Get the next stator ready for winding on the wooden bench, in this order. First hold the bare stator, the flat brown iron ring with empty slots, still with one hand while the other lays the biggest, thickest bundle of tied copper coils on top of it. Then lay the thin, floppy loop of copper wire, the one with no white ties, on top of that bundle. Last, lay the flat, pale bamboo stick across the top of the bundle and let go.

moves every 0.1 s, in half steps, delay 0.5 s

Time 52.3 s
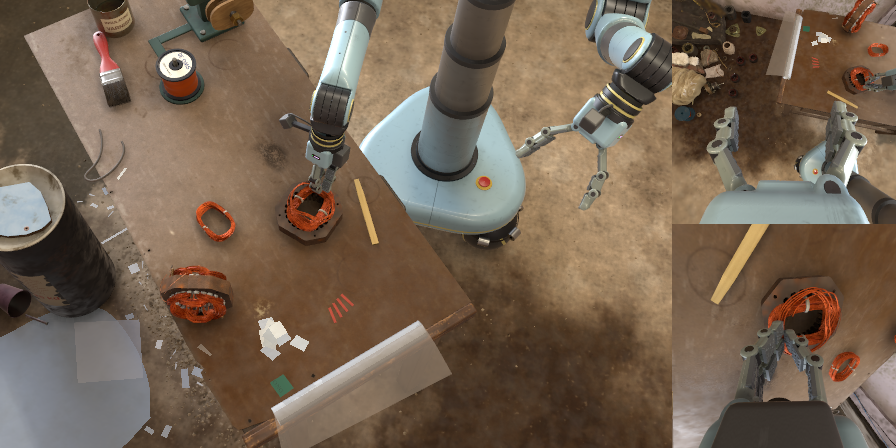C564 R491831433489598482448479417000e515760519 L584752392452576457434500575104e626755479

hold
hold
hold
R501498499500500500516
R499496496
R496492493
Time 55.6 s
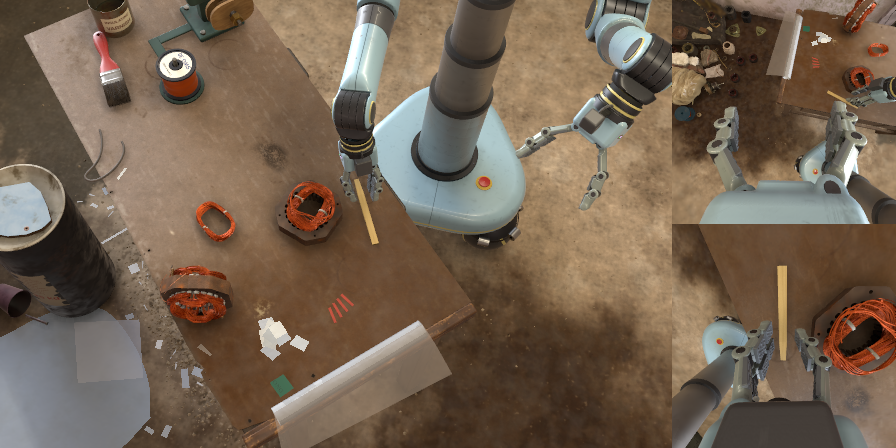C564 R514833430512597480404507474030e522760517 L584752392452576457434500575104e626755479

R502512496510500505500
R503524492517502509500
R503532489522502515500
R505536487522502515500
R505534487521500514500
R505530493514500509500
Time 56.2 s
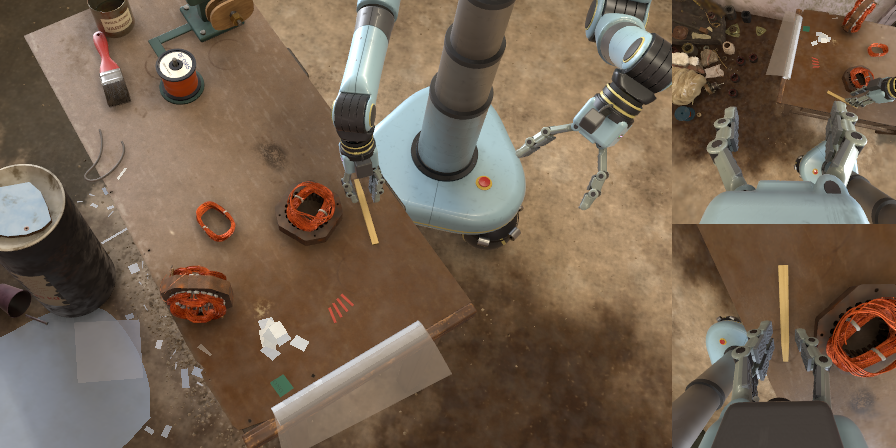C564 R514834430511598482404507475034e522759515 L584752392452576457434500575104e626755479

R502524496507500505500
R499520501
R499514501
hold
hold
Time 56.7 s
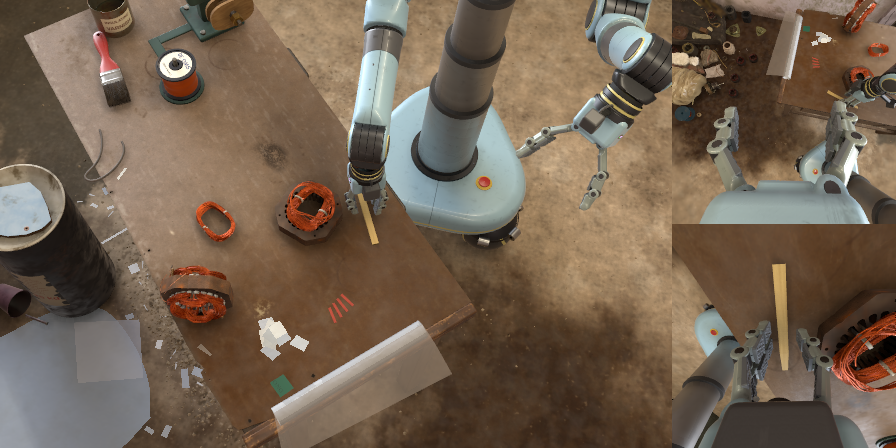C564 R515843427500600499403500476034e523752499 L584752392452576457434500575104e626755479

hold
hold
R500508503
R500506503499500501490
R499504501499500501490
